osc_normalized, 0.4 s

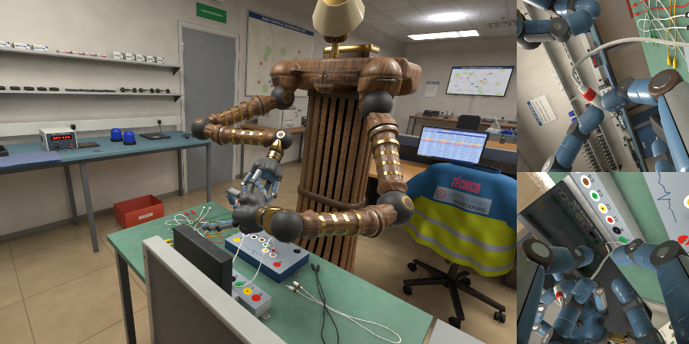R 553 28 252, 67 10 -74, -22 97 -7, 38, tips 0 -29 179, 28 0 179, 0 29 179, -29 0 179. L 670 51 279, -22 -95 -20, -40 28 -87, 5, tips 0 12 162, 116 0 177, -1 -13 163, -115 0 177. Base. Camera 1219 665 661, -70 -65 -30, -69 72 5

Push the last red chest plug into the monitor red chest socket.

[0.099, -0.116, 0.104, -0.035, -0.355, 0.238, 0.61, 0.000, 0.000, 0.000, 0.000, 0.000, 0.000, 0.000, 0.000, 0.000, 0.000, 0.000, 0.000, -0.003, -0.071, -0.019, 0.000, 0.000, 0.000, 1.00, 0.000, -0.019, -0.016, 0.000, 0.000, 0.000, 0.000, 0.025, -0.025, 0.000, 0.000, 0.000, 0.000, 0.000, 0.000]
